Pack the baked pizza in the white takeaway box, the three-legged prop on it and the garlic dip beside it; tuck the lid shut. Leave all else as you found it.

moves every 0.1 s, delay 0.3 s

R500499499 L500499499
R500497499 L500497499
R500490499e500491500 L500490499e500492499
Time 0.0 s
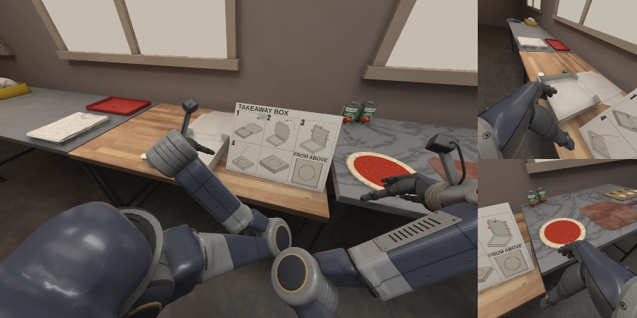C539 R590588322463578551585507551096t515488623i521606624m504606625r487607622l472604602e528596273 L465580360538565566588497452096t515512623i521394624m504394625r487393622l472396602e516606299 E534538

R500482499e500482500 L500482499e500483498
R500475498e501477501 L500475498e500477500
R500473498e502476502 L499473498e501474504
R500476499e501478501 L500475499e500477502
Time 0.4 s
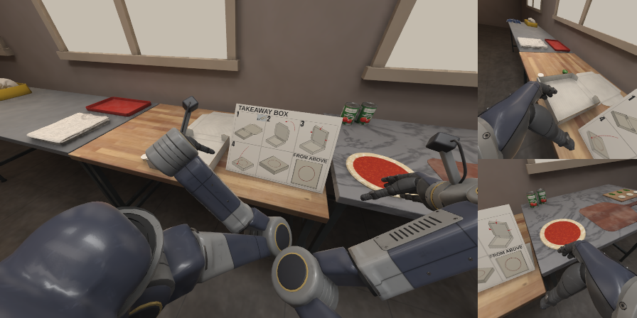C539 R590588322463578551585507551096t515488623i521606624m504606625r487607622l472604602e528595273 L465580360538565566588497453096t515512623i521394624m504394625r487393622l472396602e516606300 E534538

R500479499e500479500 L500478499e500480499
R500481499e500481499 L500481499e499482497
R500486499e499485498 L499486498e498488494
hold
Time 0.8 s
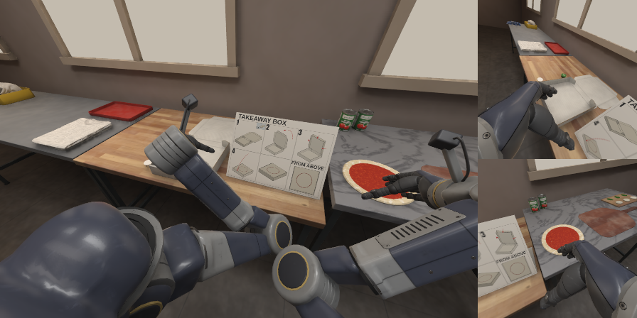C539 R590586322463578551585507551096t515488623i521606624m504606625r487607622l472604602e528595274 L465578360538565566588497453096t515512623i521394624m504394625r487393622l472396602e517604301 E534538

L500498499
hold
R500498499
hold
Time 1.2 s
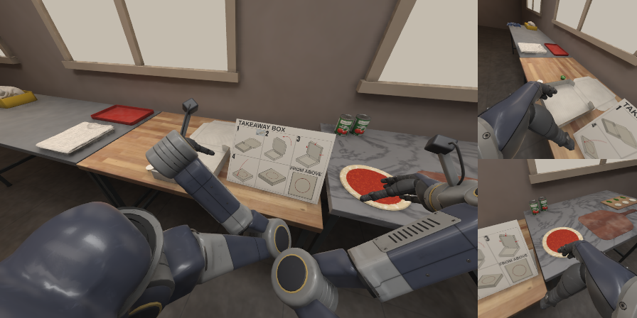C539 R590588322463578551585507551096t515488623i521606624m504606625r487607622l472604602e528596273 L465580360538565566588497453096t515512623i521394624m504394625r487393622l472396602e516606299 E534538

hold
L500497499501501500500
L502494502502502501500
L504489506504503503500
L506484509506506504500e495501507
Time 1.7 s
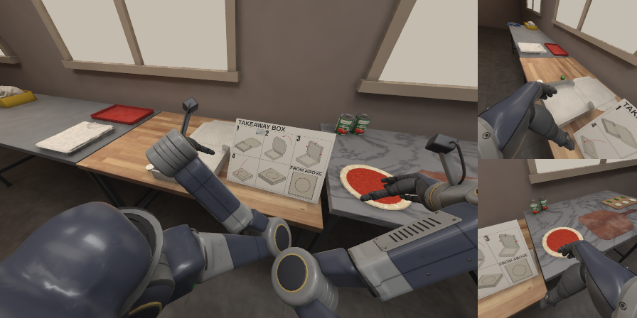C539 R590588322463578551585507551096t515488623i521606624m504606625r487607622l472604602e528596273 L465580360538565566588497452096t515512623i521394624m504394625r487393622l472396602e516606300 E534538

L508478511508508505500e492501511
L509474513510509507500e490500512
L512469514511511509500e490499514
L515464515513512511500e488498517
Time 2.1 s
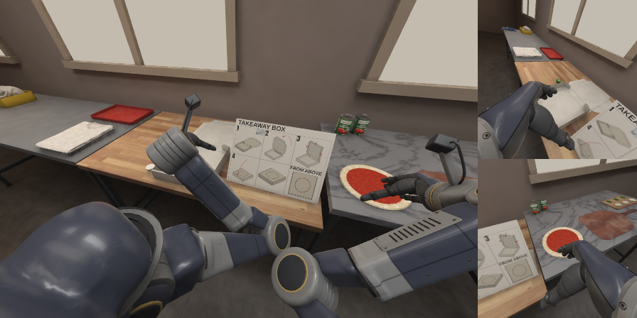C539 R590588322463578551585507551096t515488623i521606624m504606625r487607622l472604602e528596273 L467574363540562568584505446096t515512623i521394624m504394625r487393622l472396602e514605303 E534538

L517460515514513512500e485498519
L520458513515515514500e482498521
L523457511517516516500e480498520
L526457508518516518500e478499520
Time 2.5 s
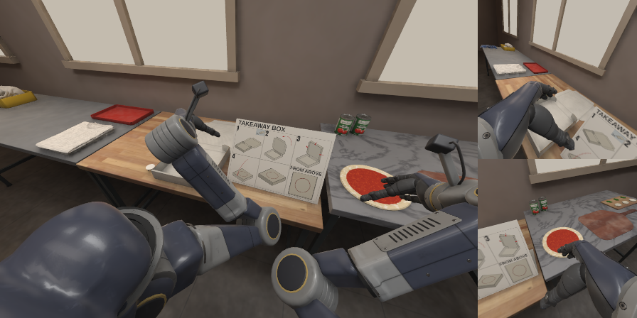C539 R590588322463578551585507551096t515488623i521606624m504606625r487607622l472604602e528596273 L474558371543555571570530435096t515512623i521394624m504394625r487393622l472396602e509604311 E534538

L529458506518517520500e474498521
L531462503517518522500e471497521
L533467500517518523500e468497520
L535473498516519524500e465497520
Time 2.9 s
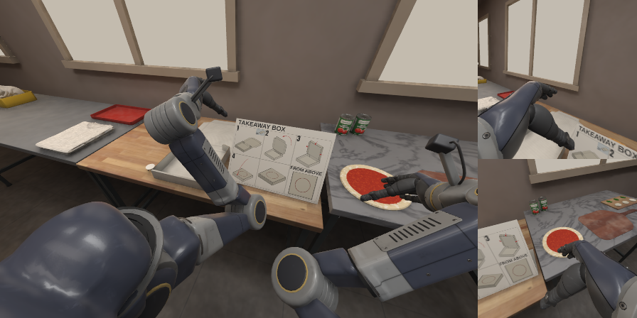C539 R590588322463578551585507551096t515488623i521606624m504606625r487607622l472604602e528596273 L484541376546550573545559432096t515512623i521394624m504394625r487393622l472396602e500602320 E534538

L536481497515519525500e463496518
L535489496514519525500e461496515
L533498495512520525500e459496513
L529506495509520524500e457495511
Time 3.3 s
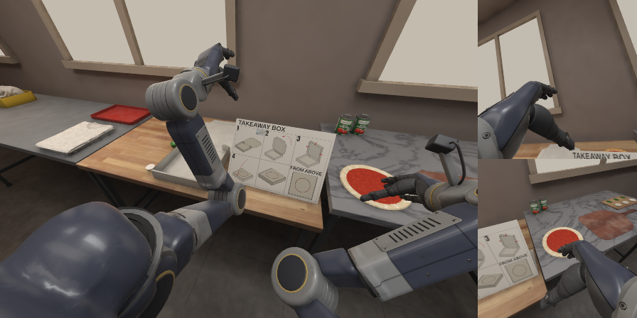C539 R590588322463578551585507551096t515488623i521606624m504606625r487607622l472604602e528596273 L499528376548550572501582443096t515512623i521394624m504394625r487393622l472396602e485600329 E534538

L524513495507520522500e455496507
L519520496505519521500e455495504
L513525496502519519500e455495501
L507528497499519517500e455493499
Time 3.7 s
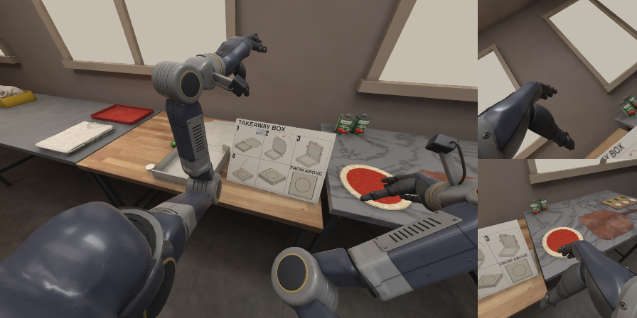C539 R590588322463578551585507551096t515488623i521606624m504606625r487607622l472604602e528596273 L512529375548557567455581463096t515512623i521394624m504394625r487393622l472396602e466597335 E534538

L501530498497517514500e456494495
L495530498495516511500e457493492
L490528498494515509500e459493490
L486526498493513506500e462493488
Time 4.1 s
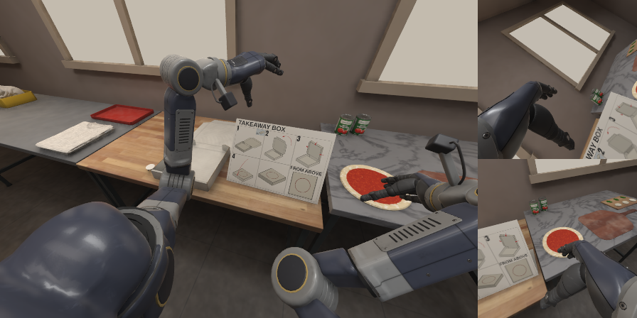C539 R590588322463578551585507551096t515488623i521606624m504606625r487607622l472604602e528596273 L517542374547569555426565481096t515512623i521394624m504394625r487393622l472396602e446594334 E534538

L483524499491510503500e464493486
L481520499491508501500e466493485
L479517500491507499500e470493485
L479514501491506498500e474494485
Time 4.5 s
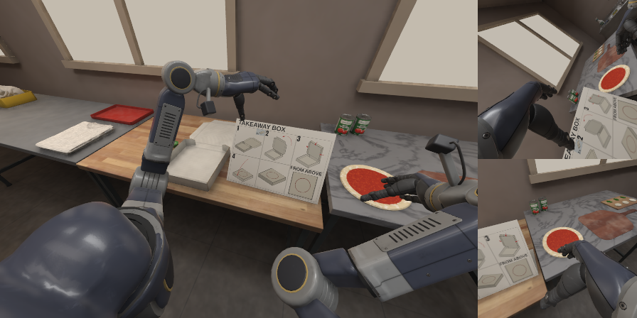C539 R590588322463578551585507551096t515488623i521606624m504606625r487607622l472604602e528596273 L512555373548579538416554492096t515512623i521394624m504394625r487393622l472396602e429591329 E534538

L479512501492504497500e476494484
L479509501493502496500e478495484
L480506501494501495500e482495486
L482505501494500496500e486497488
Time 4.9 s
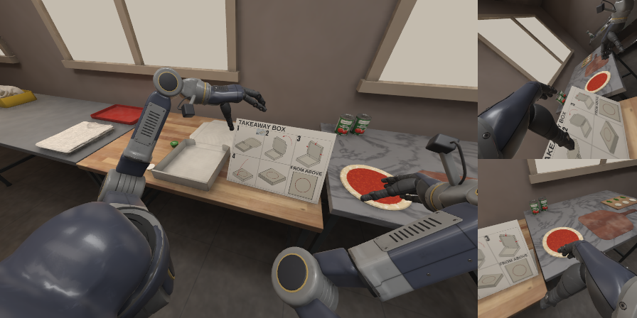C539 R590588322463578551585507551096t515488623i521606624m504606625r487607622l472604602e529596273 L503562373552583522416554493096t515512623i521394624m504394625r487393622l472396602e417588322 E534538

L484504501495500496500e488495490
L487502501496500496500e490496491
L490501501e493498493
L494501500499499499500e496499496
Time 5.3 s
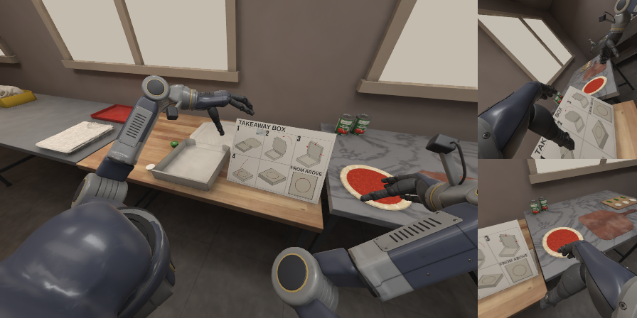C539 R590588322463578551585507551096t515488623i521606624m504606625r487607622l472604602e529596273 L495565374558581514420559488096t515512623i521394624m504394625r487393622l472396602e410587316 E534538

L497500499499499499500e498499498
hold
hold
hold
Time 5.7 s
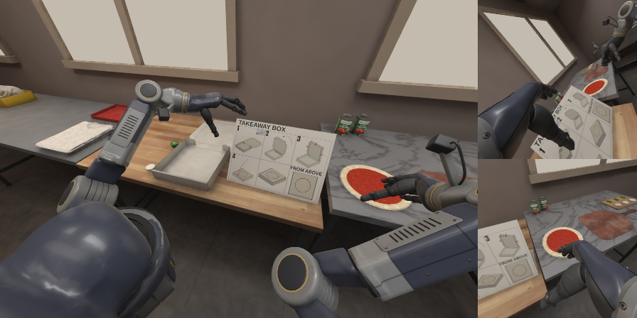C539 R590588322463578551585507551096t515488623i521606624m504606625r487607622l472604602e529596273 L491566375560579512422561486096t515512623i521394624m504394625r487393622l472396602e407586314 E534538

hold
L500499498
L500498497
hold
L501499497
hold
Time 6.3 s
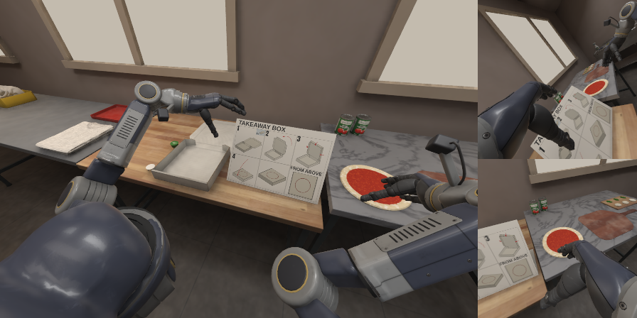C539 R590588322463578551585507551096t515488623i521606624m504606625r487607622l472604602e529596273 L491566375561579511423562485096t515512623i521394624m504394625r487393622l472396602e407586314 E534538

L500499498
hold
R500498499
R502495500502499499500
R504488502504498496500
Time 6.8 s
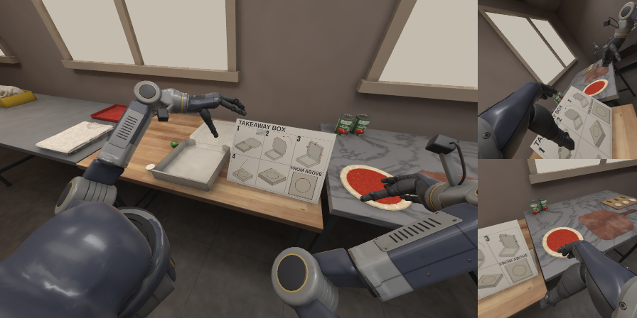C539 R590588322463578551585507551096t515488623i521606624m504606625r487607622l472604602e529596273 L491566374561579511423562485096t515512623i521394624m504394625r487393622l472396602e407586314 E534538

R506481505506497494500e511500503
R508473507508495492500e517501505
R510467508510494489500e521499505
R511459509511493486500e523499505
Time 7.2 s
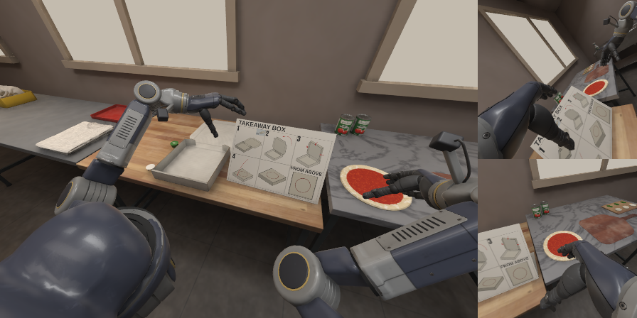C539 R592583324466577554584500554096t515488623i521606624m504606625r487607622l472604602e531595274 L491566374561579511423562485096t515512623i521394624m504394625r487393622l472396602e407586314 E534538

R510454509512492484500e528497505
R508450508513490481500e532497505
R506446506514489478500e536497503
R503445504513489476500e539496501
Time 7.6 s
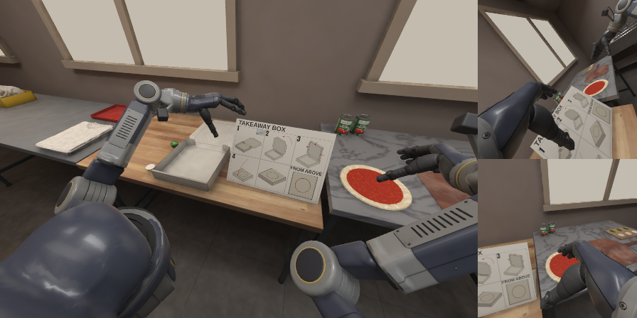C539 R596566329475574562575475561096t515488623i521606624m504606625r487607622l472604602e542594276 L491566374561579511423562485096t515512623i521394624m504394625r487393622l472396602e407586314 E534538

R499448502512488475500e543496498
R495452501511487474500e545495495
R492457500509486472500e548495491
R490465500506485472500e552494486
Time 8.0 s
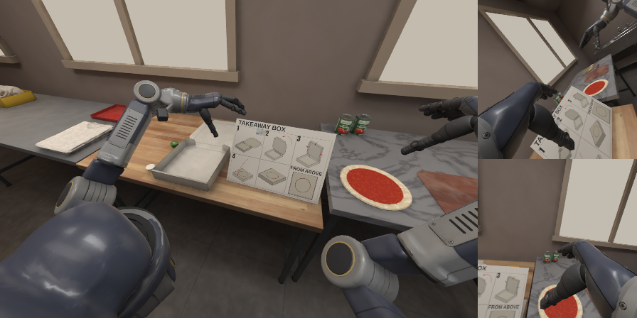C539 R598543332489569572549441564096t515488623i521606624m504606625r487607622l472604602e559592277 L491566374561579511423562485096t515512623i521394624m504394625r487393622l472396602e407586314 E534538

R489476500503485473500e551494482
R488487500501485474500e550494477
R489497500499485476500e548494473
R489507501497484479500e544495470
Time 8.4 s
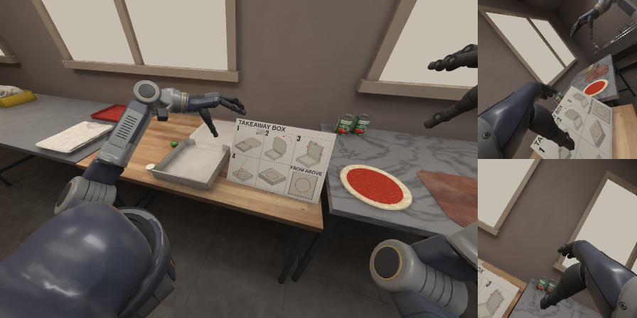C539 R594528333502565576505424565096t515488623i521606624m504606625r487607622l472604602e580589271 L491566374561579511423562485096t515512623i521394624m504394625r487393622l472396602e407586314 E534538

R489516501496484483500e540496467
R492523499494484488500e537495465
R497528497493485492500e533494464
R502531495492487495500e530494462
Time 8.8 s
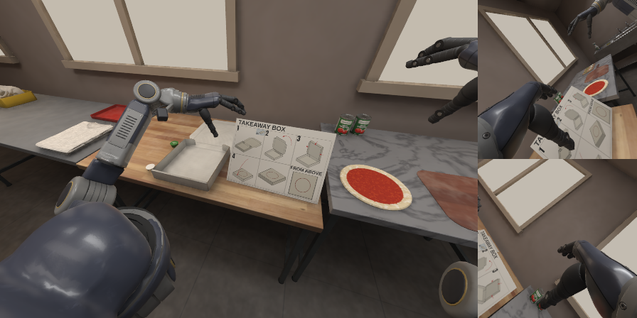C539 R589530334506568574466432565096t515488623i521606624m504606625r487607622l472604602e600586258 L491566374561579511423562485096t515512623i521394624m504394625r487393622l472396602e407586314 E534538

R507533493492489499500e526494462
R512534491492491502500e523495460
R515533489492493504500e519494462
R518530487493495506500e515495464
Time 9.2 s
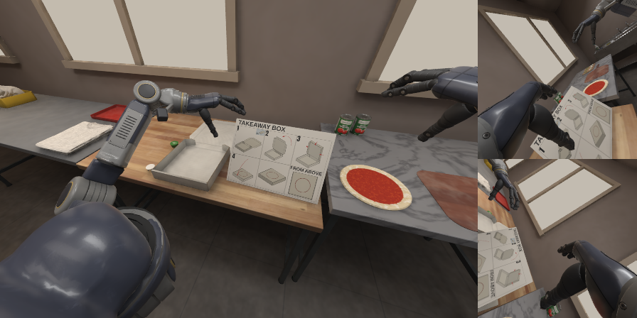C539 R589544332499576565448444565096t515488623i521606624m504606625r487607622l472604602e613583242 L491566374561579511423562485096t515512623i521394624m504394625r487393622l472396602e407586314 E534538

R520528486494497508500e512496465
R521525486495499509500e510494467
R521522486495500509500e507495470
R521519487496501508500e505495474
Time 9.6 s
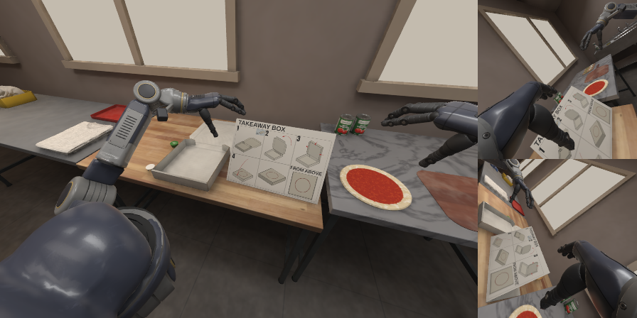C539 R596558327488582556448446566096t515488623i521606624m504606625r487607622l472604602e620581225 L491566374561579511423562485096t515512623i521394624m504394625r487393622l472396602e407586314 E534538

R519516488497502507500e504494478
R517514489498502507500e503495481
R514510490498502506500e501498484 L500499499
R510507492499502504500e501497490
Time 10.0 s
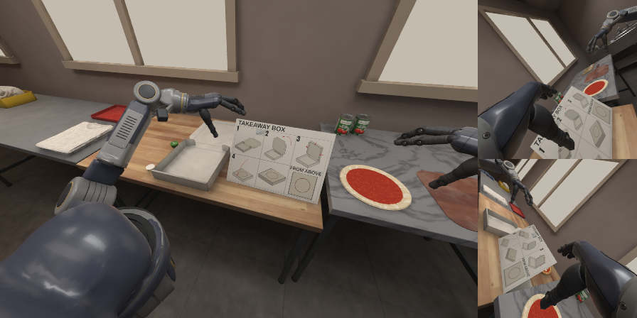C539 R605567322478583552456444570096t515488623i521606624m504606625r487607622l472604602e622579213 L491566374561579511423562485096t515512623i521394624m504394625r487393622l472396602e407586314 E534538

R507505495499502503500e500499492
R504503497e500500497
hold
hold
